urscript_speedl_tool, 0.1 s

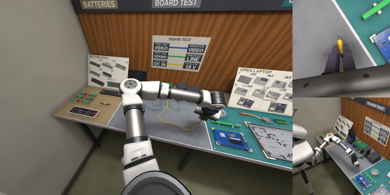R 347 485 381, 23 92 33, 82 0 -58, 9. Base. Camera 558, 0 65 76, 100 0 0

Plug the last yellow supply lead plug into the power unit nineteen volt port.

speedl(in_tool([0.206, -0.036, 0.091, 0.32, -0.01, -0.79]), a=5)
rq_move(255)
set_base([0.000, 0.000, 0.00])
